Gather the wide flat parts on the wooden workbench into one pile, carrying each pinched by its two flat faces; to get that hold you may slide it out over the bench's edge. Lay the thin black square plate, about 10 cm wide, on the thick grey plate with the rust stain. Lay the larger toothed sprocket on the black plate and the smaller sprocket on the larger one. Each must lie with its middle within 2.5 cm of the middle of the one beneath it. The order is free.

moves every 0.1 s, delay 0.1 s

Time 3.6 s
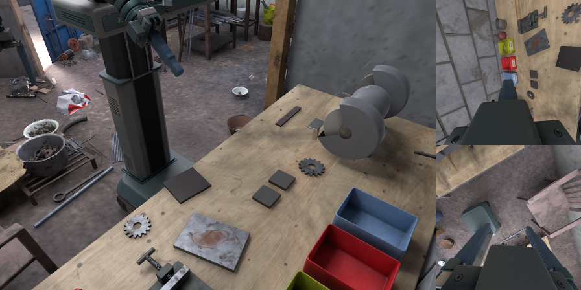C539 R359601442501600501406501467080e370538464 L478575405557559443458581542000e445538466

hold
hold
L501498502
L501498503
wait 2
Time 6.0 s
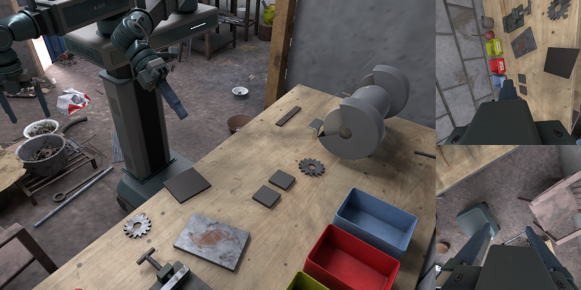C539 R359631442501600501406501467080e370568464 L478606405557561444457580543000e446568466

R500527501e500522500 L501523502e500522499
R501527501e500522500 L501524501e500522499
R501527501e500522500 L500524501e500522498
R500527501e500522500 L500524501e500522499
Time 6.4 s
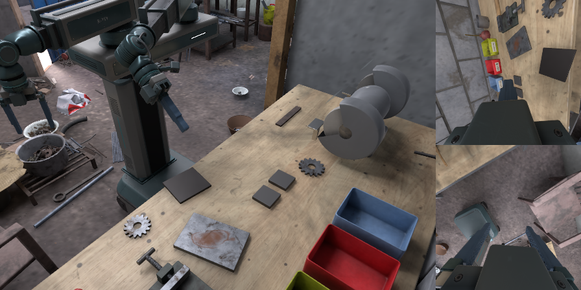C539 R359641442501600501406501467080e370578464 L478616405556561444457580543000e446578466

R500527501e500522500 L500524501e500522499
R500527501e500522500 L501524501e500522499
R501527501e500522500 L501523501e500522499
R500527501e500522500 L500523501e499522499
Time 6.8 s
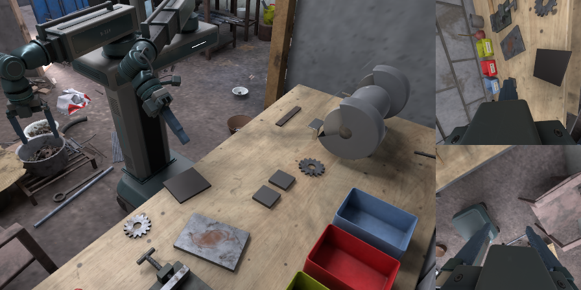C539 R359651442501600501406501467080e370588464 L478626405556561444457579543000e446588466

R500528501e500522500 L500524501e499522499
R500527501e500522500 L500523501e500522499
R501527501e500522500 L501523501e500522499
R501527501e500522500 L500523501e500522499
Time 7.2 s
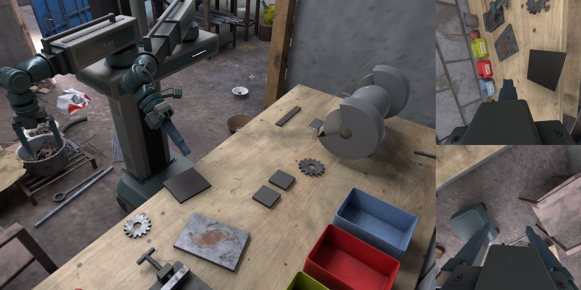C539 R359661442501600501406501467080e370598464 L478636405556561444457580543000e446598466

R500528501e500522500 L500524501e500522499
R500527501e500522500 L500524501e500522499
R500527501e500522500 L501524501e500522499
R500527501e500522500 L501524501e500522499
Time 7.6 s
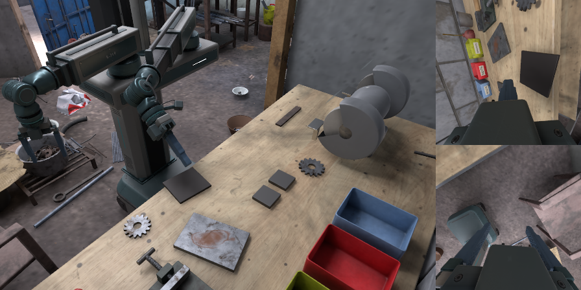C539 R359671442501600501406501467080e370608464 L478646405556561444457579543000e446608466

R500526501e500522500 L500522501e499522500
R500523501e500522500 L500519501e498522501
R501518501e500520500 L500515501e498520501
R501512501e500513500 L500510501e499513500
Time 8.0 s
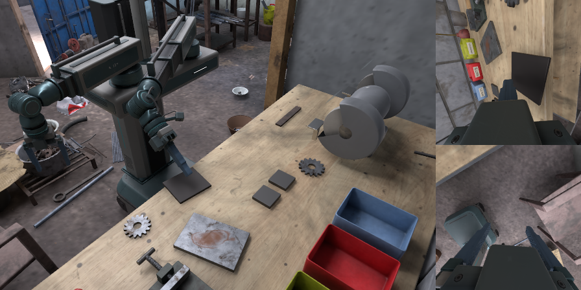C539 R359681442501600501406501467080e370618464 L478655405557560444457580542000e446618466

R500505501e500507500 L500505501e499507500
R500501501
hold
hold
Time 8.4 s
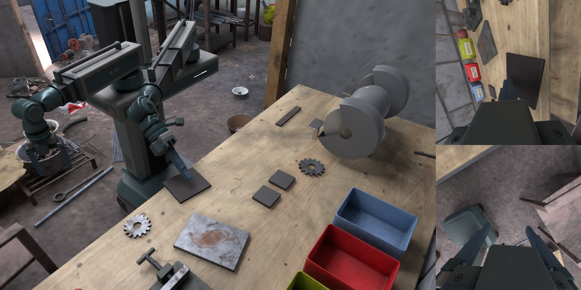C539 R359684442501600501406501467080e370621464 L478659405557559443458581542000e445621466

hold
L501500501
L500502500501500501500
L500504498502500502500
L500504498502500502500
L500504499502500503500
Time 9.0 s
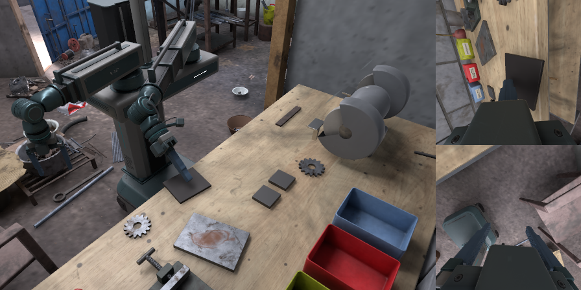C539 R359684442501600501406501467080e370622464 L478660405556561444457579543000e446622465

L500505500503500503500
L500505500503500503500
L500504500503500503500
L500499501500500500500
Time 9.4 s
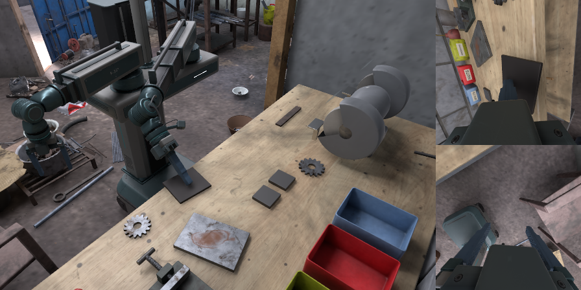C539 R359684442501600501406501467080e370622464 L478662404554565446454576546000e447622463

hold
hold
hold
hold
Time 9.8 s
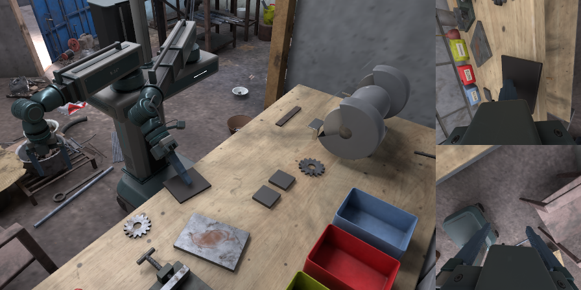C539 R359684442501600501406501467080e370622464 L478662404554565446454576546000e447622463

hold
L500501502501500501500
L498502504501500502500
L496503509
L493503515
L493503517
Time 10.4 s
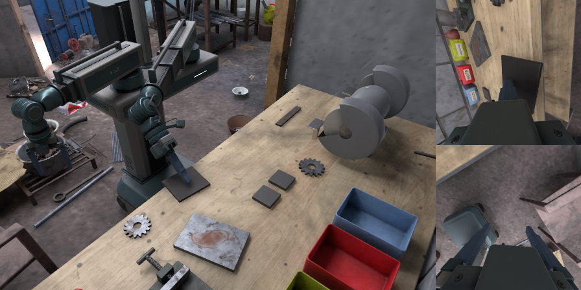C539 R359684442501600501406501467080e370621464 L476662406554565446454576546000e446621464

L492503517
L493503514
L496502510
L500498504500500499500
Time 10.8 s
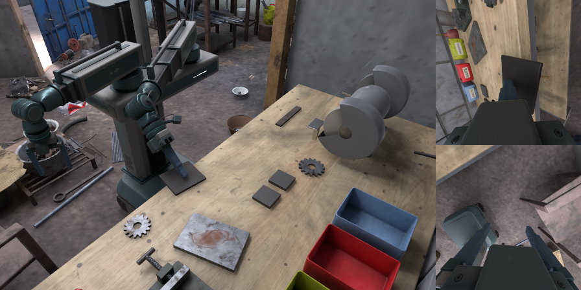C539 R359684442501600501406501467080e370622464 L473662412554565446454576546000e444622471

L503493500498500497510
L502482501493501493508
L498472505489502490512
L494466509487502488500
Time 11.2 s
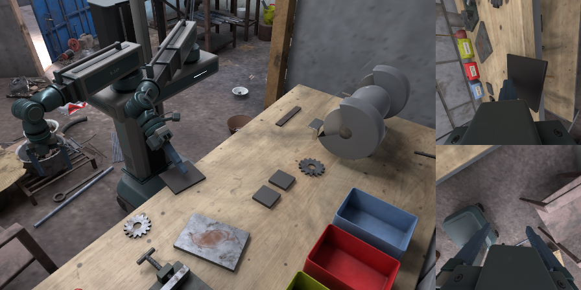C539 R359685442501600501406501467080e370622464 L474658412558557442460582541000e443622473

L492463511487502487512
L490460512486502487500
L488459514486502487518
L486458516486503487500
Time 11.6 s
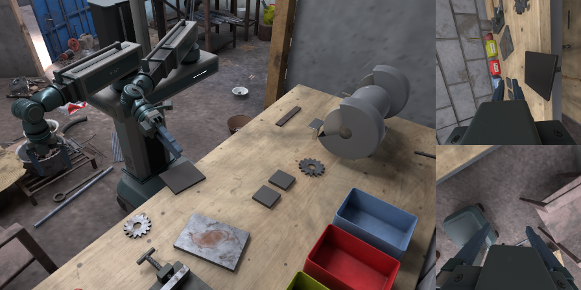C539 R359684442501600501406501467080e370622464 L470642417564533431478594524023e437622484

L484458518486503487506
L482458519486502488500
L483462519487502489500
L489475512492502493500
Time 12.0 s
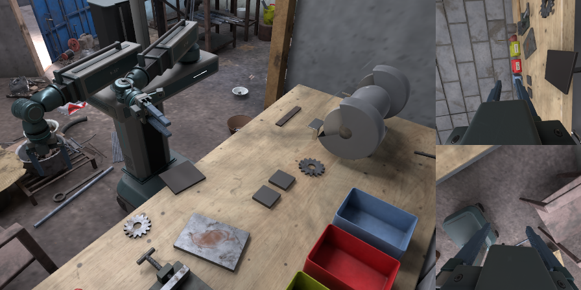C539 R359684442501600501406501467080e370622464 L463626424565506424496600505030e430622495

hold
L500497501
hold
L501499501
R500502501e500503500 L501502501e500503499
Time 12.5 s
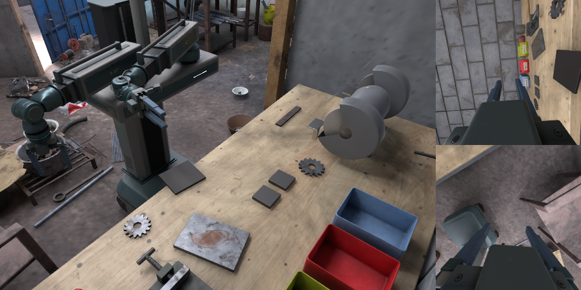C539 R359684442501600501406501467080e370622464 L461622426564500423500600500030e429622499

R500507501e500509500 L501507501e499509499
R501514501e500515500 L501513501e499515499
R501519500e500519500 L501519501e499519499
R500524500e500522499 L501524501e499522499
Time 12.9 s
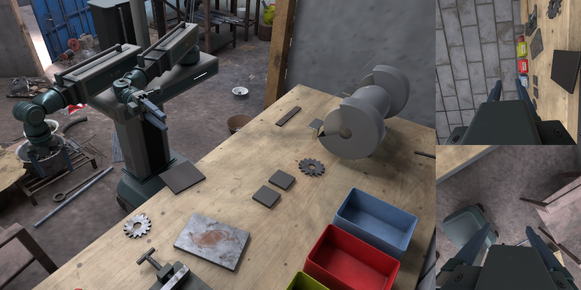C539 R359688442501600501406501467080e370625464 L461625426564500423500600500030e429625499

R500527501e500522500 L500527500e499522499
R500527501e500522500 L500526500e499522499
R501528501e500522500 L500525501e499522499
R501527501e500522500 L501523501e499522500
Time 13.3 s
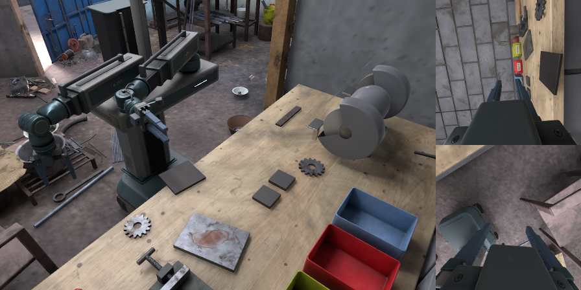C539 R359698442501600501406501467080e370635464 L461636426564502423499600501030e429635499

R501528501e500522500 L501524501e500522499
R500527500e500522499 L501523501e499522499
R500528500e499522499 L500523501e499522499
R500528500e500522500 L500524501e499522499
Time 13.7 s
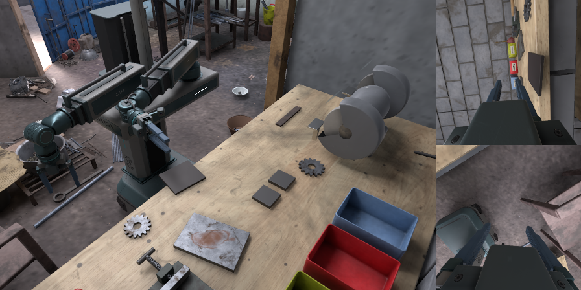C539 R359708442501600501406501467080e370645464 L461646426564502423499600502030e429645499

R500528501e500522500 L500524501e499522499
R500528501e500522500 L501523501e499522499
R501527501e500522500 L501523501e500522499
R501527500e500522500 L501522501e499522499
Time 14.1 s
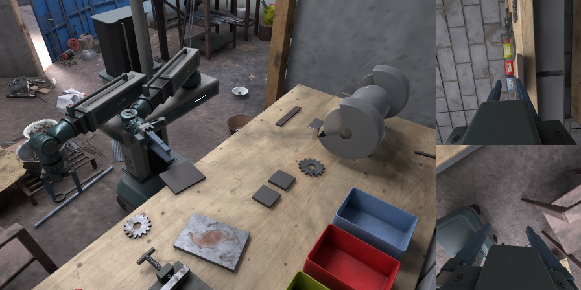C539 R359718442501600501406501467080e370655464 L461656426564502423499600502030e429655499

R500523500e500522500 L500519501e499522499
R500517501e500518500 L500513501e499518499
R500508501e500509500 L500506500e499509499
hold
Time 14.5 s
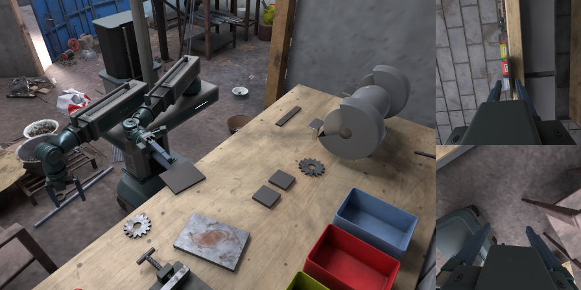C539 R359727442501600501406501467080e370664464 L461665426564500423500600500030e429664499

L501498501
hold
hold
L501499499
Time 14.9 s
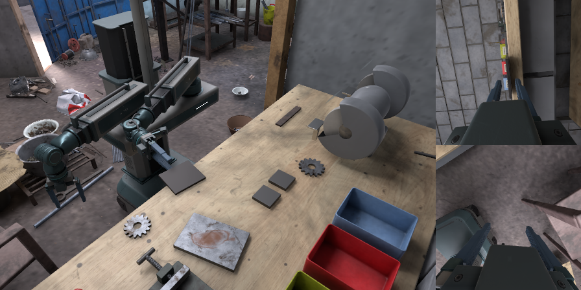C539 R359728442501600501406501467080e370665464 L461665426564500423500600500030e429665499

L506499493
L511499487
L513499485
L513499486500500500492
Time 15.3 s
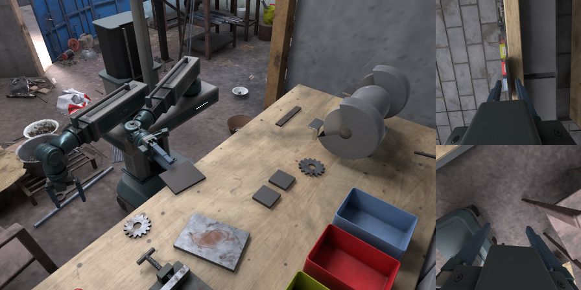C539 R359728442501600501406501467080e370665464 L463665423564500423500600500030e430665496

L511498489
L508498492
L505499496
hold
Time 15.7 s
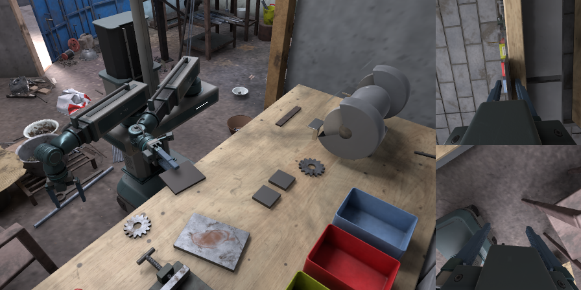C539 R359728442501600501406501467080e370665464 L468665418564500423500600500030e434665491

hold
L500498501499500500478
hold
hold
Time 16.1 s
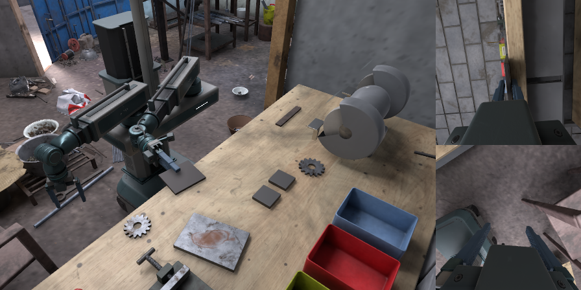C539 R359728442501600501406501467080e370665464 L468665417564500423500600500009e434665490

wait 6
L499497501
hold
hold
hold
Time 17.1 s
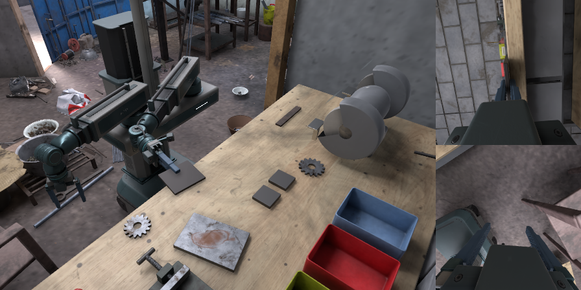C539 R359728442501600501406501467080e370665464 L468665417564501423500600500008e434665490

R501497501 L501496501
R501493501e500495500 L501492501e500495499
R500487501e500488500 L500485501e499488499
R500480501e499482499 L500478502e499482499
R500475501e500479499 L500472502e499479499
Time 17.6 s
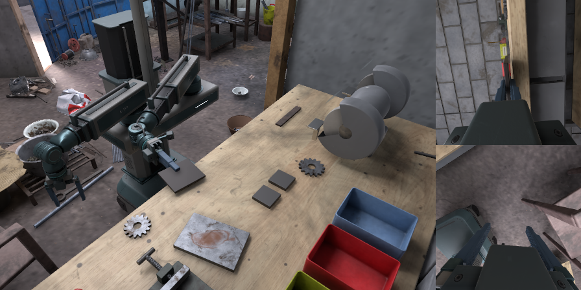C539 R359724442501600501406501467080e370662464 L468662417564501423499600501008e434662490

R500470501e500477499 L501467501e500477499
R500469500e500478499 L500467501499500499500e499478499
R500469500e500478499 L500469501e499478499
R500470501e500478500 L500472501e499478499
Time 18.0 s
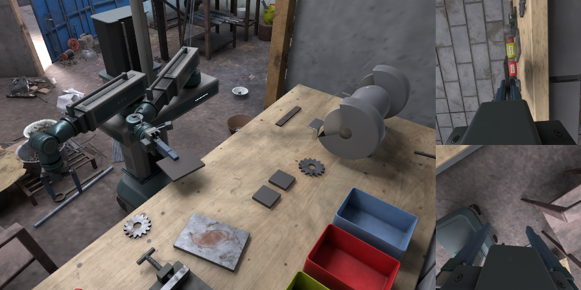C539 R359714442501600501406501467080e370653464 L468651417564499423501600499008e434653490

R500469501e500478500 L501471501e500478499
R500470501e500478500 L501472501e500478499
R500469501e500478500 L500471501e499478499
R500469501e500478500 L500471501e499478499
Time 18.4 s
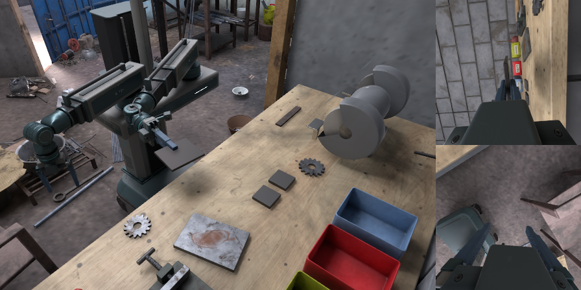C539 R359704442501600501406501467080e370643464 L468641417564499423501600499008e434643490

R500469501e500478500 L500471501e499478499
R501470501e500478500 L500472501e499478499
R501470501e500478500 L500472501e499478499
R500470501e500478500 L500472502e499478499
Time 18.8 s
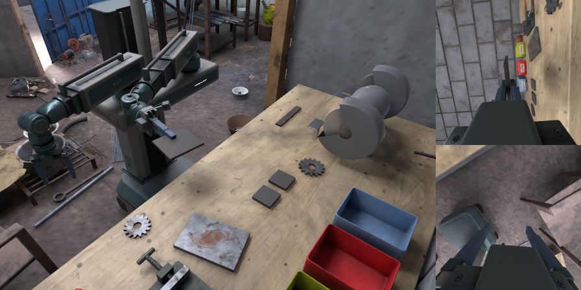C539 R359694442501600501406501467080e370633464 L468631417564499423501600499008e434633490

R500472501e499478499 L501474502e500478500
R500476501e500478499 L501478501e500478499
R500484501e500485499 L500484501e499485499
R500493501
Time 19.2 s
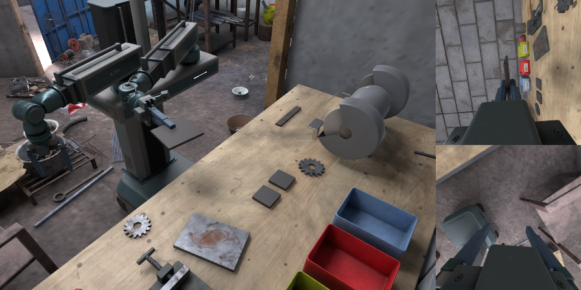C539 R359685442501600501406501467080e370623464 L468622417564500423500600500008e434623490

hold
hold
hold
L505497492499499499500
L511498482500498500500
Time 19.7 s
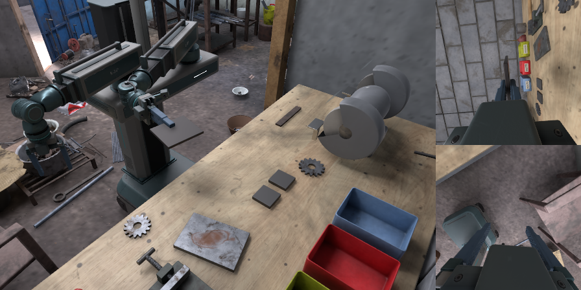C539 R359685442501600501406501467080e370622464 L468622417564500423500600500008e434622491

L516501473501497500500
L518503468501496501500
L519504464502496502500
L520506463503496502500
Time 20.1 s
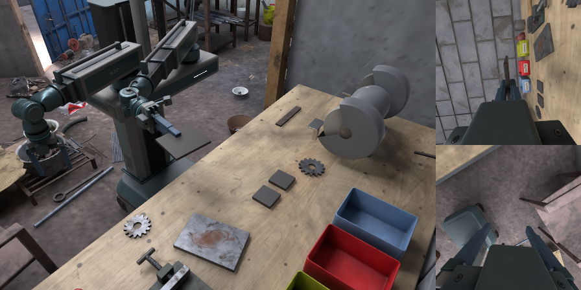C539 R359685442501600501406501467080e370622464 L474624406568503426498600503008e437622478

L520508463503496502500
L519509464503496503500
L519510464504497504500
L518512465504497504500
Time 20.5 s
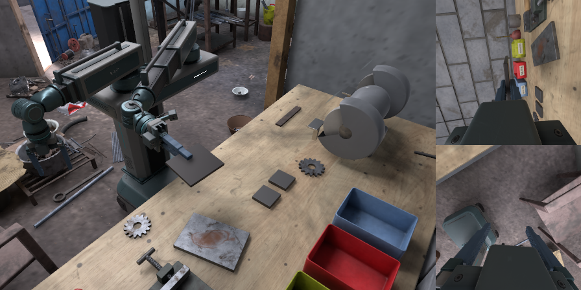C539 R359685442501600501406501467080e370622464 L482629390572511431493599508008e441622459

L518513465505496505500
L516515466505496506500
L515518467506496507500
L514520468507496508500
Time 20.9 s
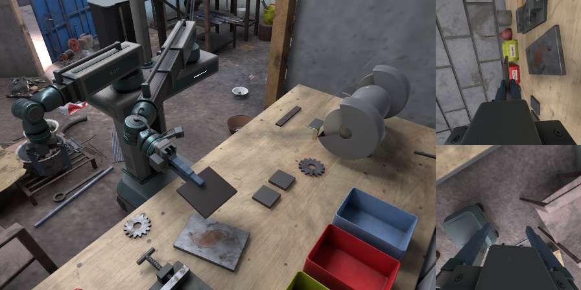C539 R359685442501600501406501467080e370622464 L490636374574523436484597516008e446622439

L510523472508497509500
L506524478508497510500
L502520487507498509500
L498514494505499507500
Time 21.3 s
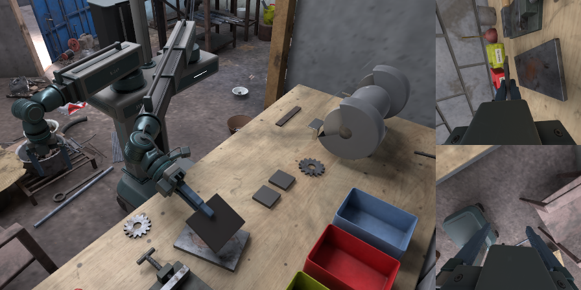C539 R359685442501600501406501467080e370622464 L494648361572541444469591527008e451622422

R500497501 L497507500503500504500
L497503502502500502500
hold
L499497502
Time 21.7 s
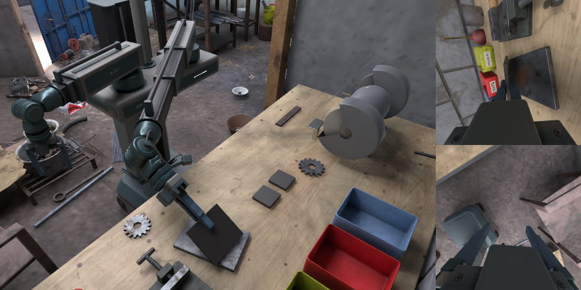C539 R359684442501600501406501467080e370621464 L494654359569551448461586533008e452621418

hold
hold
L500497501500500500520
hold
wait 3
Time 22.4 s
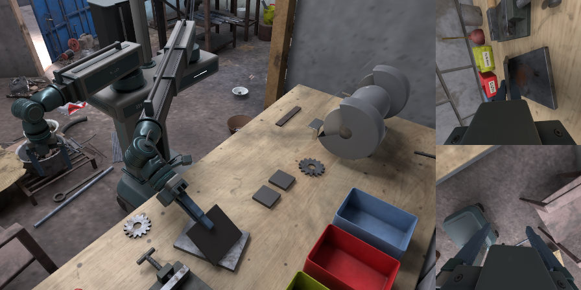C539 R359684442501600501406501467080e370621464 L493654359569551448461586533009e452621417

hold
L499498502
L497501504501500501500
L495504506502500503500
